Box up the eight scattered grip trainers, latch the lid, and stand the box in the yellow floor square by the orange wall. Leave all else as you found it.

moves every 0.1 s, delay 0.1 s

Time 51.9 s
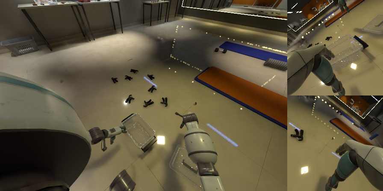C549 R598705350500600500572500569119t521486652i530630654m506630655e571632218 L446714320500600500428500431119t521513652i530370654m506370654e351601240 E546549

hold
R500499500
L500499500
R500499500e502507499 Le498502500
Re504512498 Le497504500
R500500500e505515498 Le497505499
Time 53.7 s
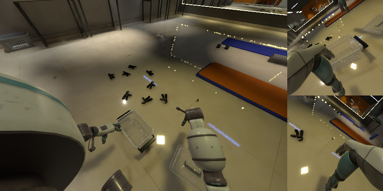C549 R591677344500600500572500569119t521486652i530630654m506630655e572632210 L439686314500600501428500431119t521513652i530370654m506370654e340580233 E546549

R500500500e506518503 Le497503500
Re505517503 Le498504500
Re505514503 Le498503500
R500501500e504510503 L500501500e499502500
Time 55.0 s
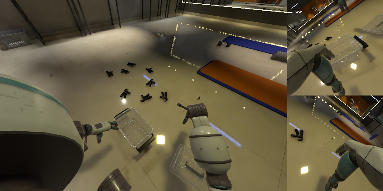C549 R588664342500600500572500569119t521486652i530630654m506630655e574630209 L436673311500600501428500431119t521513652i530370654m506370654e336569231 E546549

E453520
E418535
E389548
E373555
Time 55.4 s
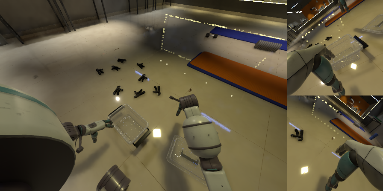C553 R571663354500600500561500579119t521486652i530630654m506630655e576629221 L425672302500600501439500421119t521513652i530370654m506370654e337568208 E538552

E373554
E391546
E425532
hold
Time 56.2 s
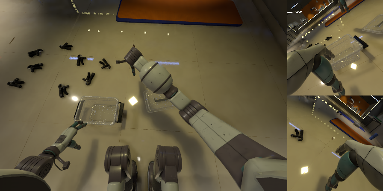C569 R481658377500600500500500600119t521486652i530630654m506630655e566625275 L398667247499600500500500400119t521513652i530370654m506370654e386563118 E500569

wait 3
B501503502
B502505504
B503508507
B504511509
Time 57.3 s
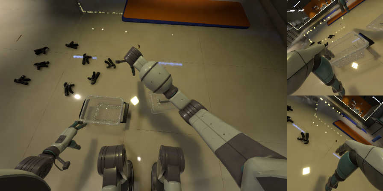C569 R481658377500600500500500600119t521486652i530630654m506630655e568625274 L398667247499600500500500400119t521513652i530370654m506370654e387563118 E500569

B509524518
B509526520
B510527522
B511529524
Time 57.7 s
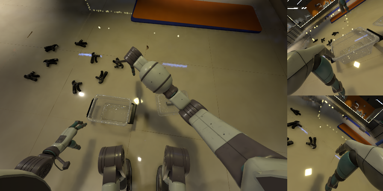C569 R481659377500600500500500600119t521486652i530630654m506630655e569625274 L398667246499600500500500400119t521513652i530370654m506370654e387563119 E500569

B512532525
B512534526
B512535527
B513536528
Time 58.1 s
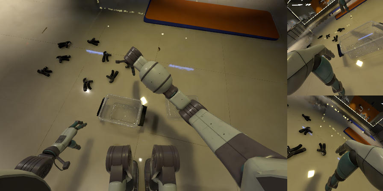C569 R481659377500600500500500600119t521486652i530630654m506630655e569625273 L398667246499600500500500400119t521513652i530370654m506370654e387563119 E500569

B514538529
B514539531
B514540532
B514541532
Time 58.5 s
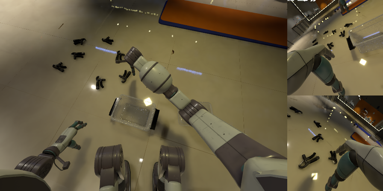C569 R481659377500600500500500600119t521486652i530630654m506630655e570625273 L398667246499600500500500400119t521513652i530370654m506370654e387563119 E500569

B515542532
B515542533
B515542533
B515542533
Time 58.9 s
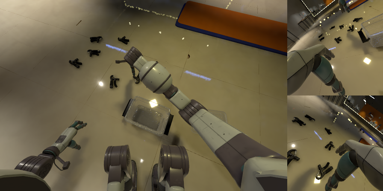C569 R481659377500600500500500600119t521486652i530630654m506630655e570625273 L398667246500600500500500400119t521513652i530370654m506370654e387563119 E500569

B515542533
B515542533
B515542532
B514541532
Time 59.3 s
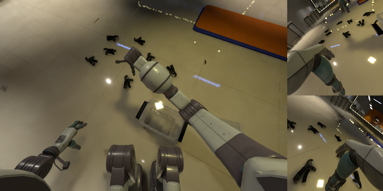C569 R481658377500600500500500600119t521486652i530630654m506630655e570625273 L398667246500600500500500400119t521513652i530370654m506370654e387563119 E500569

B514541532
B514540531
B514538530
B513537529
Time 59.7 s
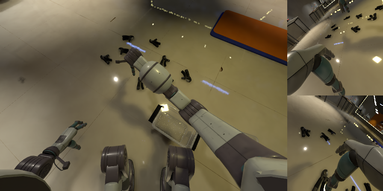C569 R481659377500600500500500600119t521486652i530630654m506630655e569625273 L398667246500600500500500400119t521513652i530370654m506370654e387563119 E500569

B513535528
B512534526
B512532525
B511530523
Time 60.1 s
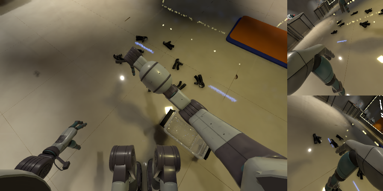C569 R481659377500600500500500600119t521486652i530630654m506630655e569625274 L398667246500600500500500400119t521513652i530370654m506370654e387563118 E500569

B510528522
B509526521
B509524519
B508522517
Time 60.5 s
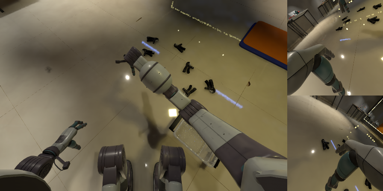C569 R481658377500600500500500600119t521486652i530630654m506630655e568625274 L398667246500600500500500400119t521513652i530370654m506370654e387563119 E500569

B507520515
B506517513
B506514511
B505511509
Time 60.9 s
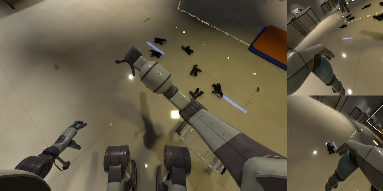C569 R481658377500600500500500600119t521486652i530630654m506630655e568625274 L398667247500600500500500400119t521513652i530370654m506370654e387563118 E500569

B504509507
B502506505
B501503503
B502501501
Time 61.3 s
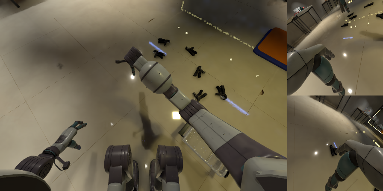C569 R481659377500600500500500600119t521486652i530630654m506630655e567625275 L398667246500600500500500400119t521513652i530370654m506370654e386563118 E500569

B506501499
B514501498
B522502497
B531503496
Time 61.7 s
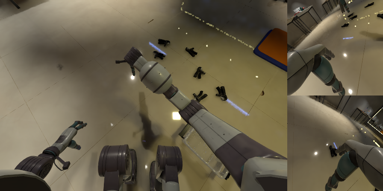C569 R481658377500600500500500600119t521486652i530630654m506630655e566625274 L398667247499600500500500400119t521513652i530370654m506370654e386563117 E500569

B538504495
B545504495
B551504494
B556504493
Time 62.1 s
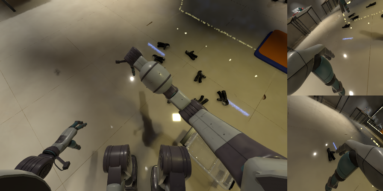C569 R481658377500600500500500600119t521486652i530630654m506630655e566625272 L398667247499600500500500400119t521513652i530370654m506370654e386563115 E500569

B561505492
B566505492
B569506491
B572506491
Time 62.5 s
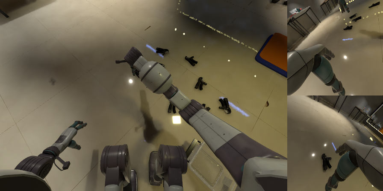C569 R481658377500600500500500600119t521486652i530630654m506630655e566625271 L398667247499600500500500400119t521513652i530370654m506370654e387563114 E500569

B573506491
B574506491
B574506490
B574505490
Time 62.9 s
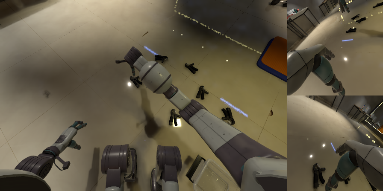C569 R481658377500600500500500600119t521486652i530630654m506630655e566625271 L398667247499600500500500400119t521513652i530370654m506370654e386563114 E500569

B572505491
B569505492
B564506492
B560505492
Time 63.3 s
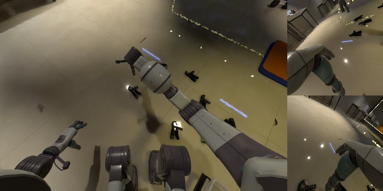C569 R481659377500600500500500600119t521486652i530630654m506630655e566625271 L398667246499600500500500400119t521513652i530370654m506370654e386563114 E500569

B555505493
B550504494
B543504495
B536503495
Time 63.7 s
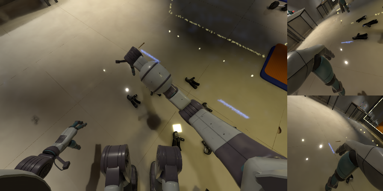C569 R481659377500600500500500600119t521486652i530630654m506630655e566625272 L398667246499600500500500400119t521513652i530370654m506370654e386563116 E500569

B528502496
B521501497
B513501499
hold
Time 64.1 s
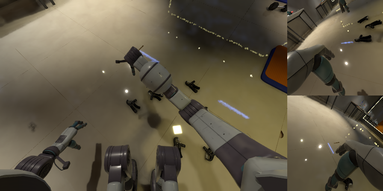C569 R481659377500600500500500600119t521486652i530630654m506630655e566625274 L398667246499600500500500400119t521513652i530370654m506370654e386563117 E500569

hold
hold
hold
hold
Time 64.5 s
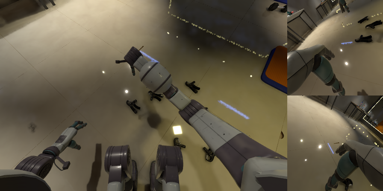C569 R481658377500600500500500600119t521486652i530630654m506630655e566625275 L398667247499600500500500400119t521513652i530370654m506370654e386563118 E500569

hold
R501501500 L501500501
R505504501500501500500t500503501i500497501m500496500 L505502504500502500500t500497501i500503501m500504500
R511508502t500507501i500493501m500493500 L510505509500504500500t500493501i500507501m500507500
R519514503500502500500t500510501i500490501m500490500 L517509515500507500500t500490501i500510501m500510500
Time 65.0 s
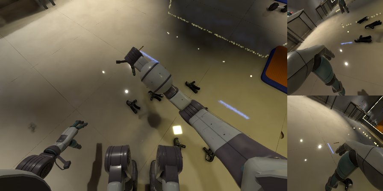C569 R482659377500600500501500600119t521488652i530628654m506628654e567625274 L399668248499600500498500400119t521512652i530372654m506372654e386564119 E500569

R526520504500503500500t500511500i500490500m500489500 L524512521500510500500t500489500i500510500m500511500
R533525505500505500500t500505500i500496500m500499500 L530515527500512500500t500495500i500504500m500501500
R539529506500505500500t500507501i500497500m500498500e521503488 L535518532500514500500t500493501i500503500m500502500
R542532506500505500500t500502500i500499500m500498500e523502488 L538519534500515499500t500498500i500501500m500502500
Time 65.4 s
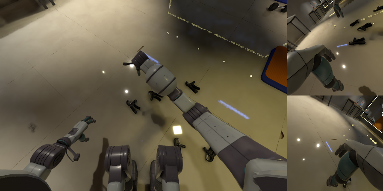C569 R494668379500600500506500600099t522499653i530617655m506620655e572626271 L410673257499600500484500401099t522501653i530383655m506381655e380573128 E500569

R543532507500505500500t500503500i500496500m500495500e521501488 L539519535500516499500t500497500i500504500m500505500
R543532507501506500500m500495500e519501488 L538519534500516499500m500505500
R543532506501506500500t500507500i500496500m500498500 L538519534500516499500t500493500i500505500m500503500
R543532506500506500500t500501500i500500499m500499500 L539519534500515499500t499500500i500500499m500501500
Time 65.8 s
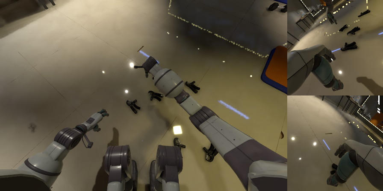C569 R512682382500600500513500599091t522503653i530614655m506615654e580627266 L426682272499600500462500408091t522497653i530386655m506386654e371588148 E500569

R542531507500505500500t500503500i500499500m500498500 L539519535500515499500t500497500i500501500m500502500
R540530506501505500500t500497500i500501500m500499500 L539519535500516499500t500503500i500499500m500501500
R536528505501504500500e512499494 L538519535500516499500
R531523504501504500500e510499497 L539519534499516498500
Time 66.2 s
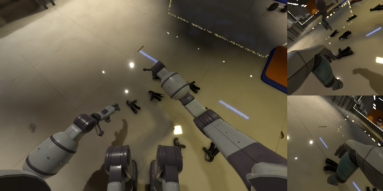C569 R529695384500600500521500598088t522505653i530613655m506613654e586627262 L442690286498600501442500418088t521496654i530387655m506387654e367601171 E500569

R526519504500504500500 L539518534499515498500
R520515503 L536517533500514499500
R515511503500502500500 L534517530500513499500
R509506501 L530514526500512498500
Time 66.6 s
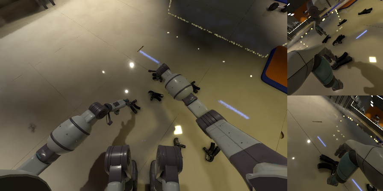C569 R539702386500600499525501597090t522503653i530613655m506613654e589627261 L457698300499600500426499432089t521497654i530387655m506387654e369612195 E500569

L525511523500510498500e514514534
R500500500501500500500 L519509518500508499500
L515507512500506499500
L508504507
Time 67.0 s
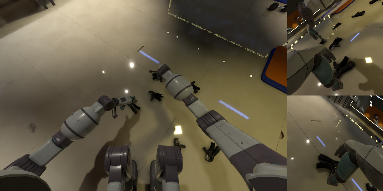C569 R540703386500600500526500597090t522503653i530613655m506613654e589627261 L467702309500600500418499443089t521497654i530387655m506387654e375618210 E500569

hold
hold
hold
hold
R500504504 L504504499
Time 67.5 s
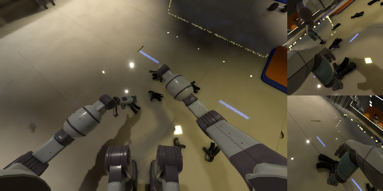C569 R540703386500600500526500597090t522503653i530613655m506613654e589627261 L468703310500600500417500444089t521497654i530387655m506387654e376619213 E500569

R499509509 L509509499500499500500
R498515516 L516515498500498500500
R498519520 L519519497500497500500
R499524518 L518525497
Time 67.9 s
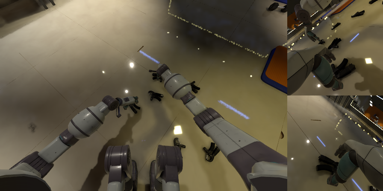C569 R540708391500600500526500597090t522503653i530613655m506613654e586626264 L473708309501600499418500443089t521497654i530387655m506387654e380622212 E500569

R498528514 L514528498501498500500
R499528508e485497512 L508527499
R500524503 L503524499
R501519500 L500518501
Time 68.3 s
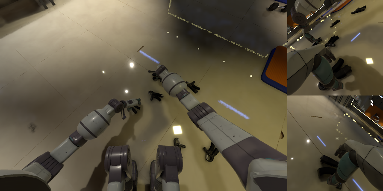C569 R540719396500600500526500597090t522503653i530613655m506613654e578625271 L478719308500600500419500441089t521497654i530387655m506387654e388627211 E500569

R499515499 L499514500
R500507500 L499507500
L499505499
Lm500499501
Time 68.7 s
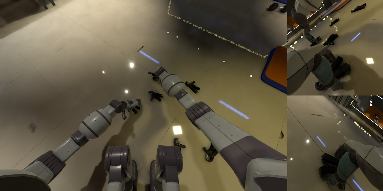C569 R539723396500600501526499597089t522503653i530613655m506612654e575625272 L478722309501600500419501441090t522498653i530387655m506388654e390628213 E500569

Lm499498501
Rt500501500i500499500m500498501 L499504499t500499500i500501500m499502501
R500500499t500504500i500495500m500495501 L499500499t500496500i500505500m500505500
R500497499m500495500 L499496499
R500497499t500504500i500495500m500495500 L499496499t500496500i500505500m500505500
Rt500504500i500495500m500495500 Lt500496500i500505500m500505500
Rt500504500i500495500m500495500 Lt500496500i500505500m500505500
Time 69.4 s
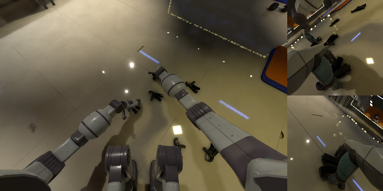C569 R539722396500600500526500597081t522507653i530608655m506608654e576625271 L478721309501600500419501441081t522494653i530392655m506393654e389628212 E500569

R501500500t500504500i500495500m500495500 Lt500496500i500505500m500505500
Rt500504500i500495500m500495500 Lt500496500i500505500m500505500
Rt500504500i500495500m500495500 Lt500496500i500505500m500505500
Rt500504500i500495500m500495500 Lt500496500i500505500m500505500
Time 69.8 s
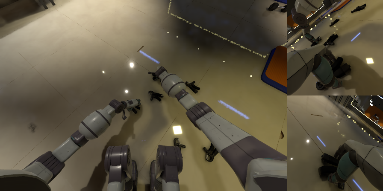C569 R540722396500600500526500597070t522511653i530602655m506602655e576625271 L478721308501600500419501441070t522490653i530398655m506399654e389628212 E500569

Rt500504500i500495500m500495500 Lt500496500i500505500m500505500
Rt500504500i500495500m500495500 Lt499496500i500501500m500505500
Rt500504500i500495500m500495500 Lt499496500i500499500m500505500
Rt500504500i500495500m500495500 Lt499500500m500505500
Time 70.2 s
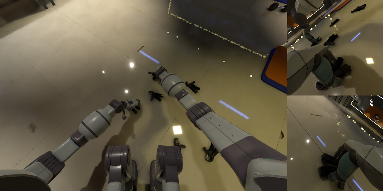C569 R540722396500600500526500597059t522516653i530596655m506595655e576625271 L478721308501600500419501441061t522485653i530403655m506405654e389628212 E500569

Rt500499500i500495500m500499500 Lt500501500m500505500
Rt500505499i500497499m500498499 Lm500505500
Rt500515498i500492498m500496498 Lt501490499i500506499m500502499
Rt501525496i500487497m500493498 Lt501480498i500512499m500504499
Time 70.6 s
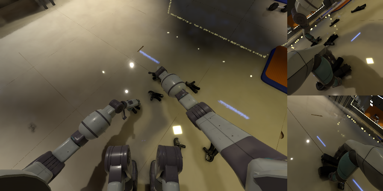C569 R540722396500600500526500597056t522516653i530592654m506593655e576625271 L478721308501600500419501441059t521486653i530402655m506411655e389628212 E500569

Rt501526496i500485497m500492498 Lt502472496i500516498m500506498
Rt502526496i500484497m500490498 Lt501475496m500508498
Lt502474495i500517497m500511497
hold
hold
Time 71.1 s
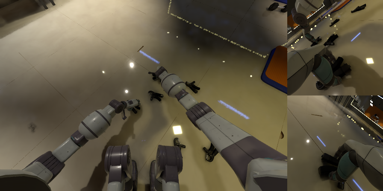C569 R540722396500600500526500597053t522519653i530592654m505592654e576625271 L478721308501600500419501441054t521482653i530405655m506410654e389628212 E500569

hold
R500493500 L500492500
R499485499 L499484501
R498475496 L497473505
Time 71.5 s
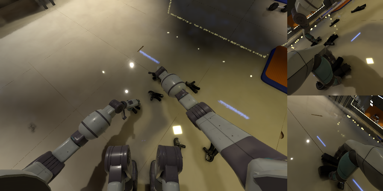C569 R540721396500600500526500597053t522519653i530592654m505592654e576625271 L478720308501600500419501441053t521481653i530405654m506410654e389627211 E500569

R495469490 L495466510500499500500
R489466480500498500500e521504483 L489462520500496500500
R484467470499497500500e522505477 L483463530499494501500
R480470462499497500500e519507473 L479464537499493501500
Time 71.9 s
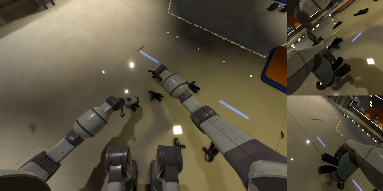C569 R537709391500600501525499597053t522519653i530592654m505592654e583626266 L475707313501600500421501439053t522481653i530405654m506410654e385625212 E500569

R478473458499497500500e515508472 L479465540500492500500
R478474457499497500500e513507473 L478466540500492500500
R478474457499497500500e511506475 L477466540500492500500
R477474458499497500500e509505477 L477466540500492500500
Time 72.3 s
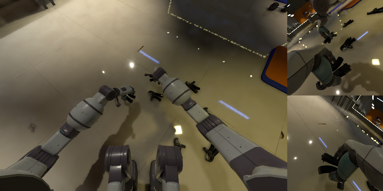C569 R529698375500600501521499598053t522519653i530592654m505592654e590629254 L466693328500600500428500431053t521481653i530405654m506410654e383623220 E500569

R477475457499497500500e507504478 L478467539500493500500
R477475457499497500500e505504479 L480470536500493501500
R478474457499497500500e504504480 L482473532501494501500
R478475458499497500500e503504482 L485477527501495501500t501474496
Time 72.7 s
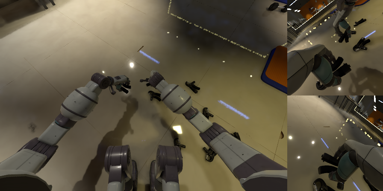C569 R519687357500600501517499599053t522519653i530592654m505592654e593632244 L457680344501600499436500423053t521481653i530405654m506410654e381621229 E500569

R479476460499497500500e501504483 L487481522500496500500
R480478463499497500500t500526495m501491498e499504486 L491485517500496500500
R482480467e498503488 L493490512
R485483473500498499500 L497494506
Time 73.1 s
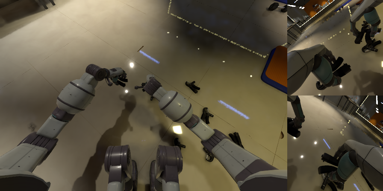C569 R511677340499600500512500599053t522519653i530592654m506592654e594633236 L452671354501600500441500419053t521481653i530405654m506410654e380620235 E500569

R488487478
R492490484499499500500
R494493489499499500500
R496496494
